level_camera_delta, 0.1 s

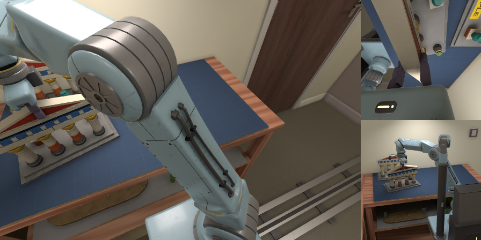R -363 309 318, -1 100 0, -58 -1 82, 29. Base. Camera 505, 0 75 66, 100 0 0

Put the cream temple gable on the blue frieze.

R500505499500500500487
